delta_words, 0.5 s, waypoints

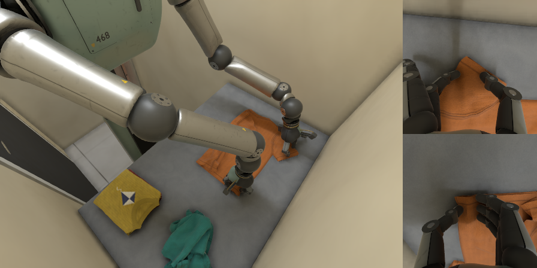R 134 766 271, -1 100 0, -76 -1 65, 24, tips 0 -22 145, 23 20 146, 0 20 147, -23 20 147. L 395 767 442, 26 94 -24, -66 -1 -75, 37, tips 0 28 145, 23 -100 132, 0 -26 146, -23 -103 129. Base. Camera 785, -1 82 57, 100 2 0

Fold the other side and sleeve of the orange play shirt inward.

R left 4 down 3 away 4 tipaway 0 close 17t500509500i500492500m500491500r500491500 L left 1 down 5 tipaway 0 close 20t500493500i500497497m500505500r500500500 B500500500
